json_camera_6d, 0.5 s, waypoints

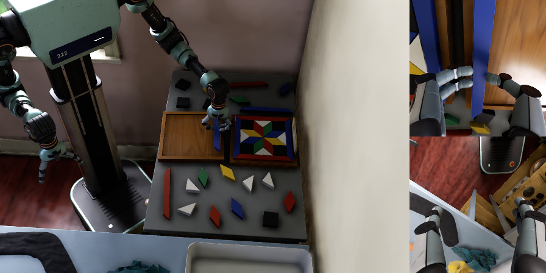R -521 120 1536, 1 65 76, 79 -47 40, 126, tips 0 -75 146, 12 74 147, -12 74 147. L 55 -29 1815, 1 66 75, -100 -1 2, 19, tips 0 21 129, 12 -15 130, -12 -15 130. Base. Camera 1402, -1 -66 -75
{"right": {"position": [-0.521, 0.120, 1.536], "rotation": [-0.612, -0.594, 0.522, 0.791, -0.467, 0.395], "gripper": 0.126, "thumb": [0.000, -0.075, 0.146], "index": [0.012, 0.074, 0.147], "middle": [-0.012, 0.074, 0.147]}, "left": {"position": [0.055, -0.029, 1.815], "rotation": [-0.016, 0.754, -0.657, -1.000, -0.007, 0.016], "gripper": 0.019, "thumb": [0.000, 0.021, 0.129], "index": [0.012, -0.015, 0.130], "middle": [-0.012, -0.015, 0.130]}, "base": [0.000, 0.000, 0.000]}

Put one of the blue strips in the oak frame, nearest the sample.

{"right": {"position": [-0.521, 0.120, 1.536], "rotation": [-0.612, -0.594, 0.522, 0.791, -0.468, 0.395], "gripper": 0.126, "thumb": [0.000, -0.075, 0.146], "index": [0.012, 0.074, 0.147], "middle": [-0.012, 0.074, 0.147]}, "left": {"position": [0.055, -0.020, 1.825], "rotation": [-0.015, 0.773, -0.635, -1.000, -0.008, 0.014], "gripper": 0.004, "thumb": [0.000, 0.015, 0.127], "index": [0.012, -0.011, 0.128], "middle": [-0.012, -0.011, 0.129]}, "base": [0.000, 0.000, 0.000]}
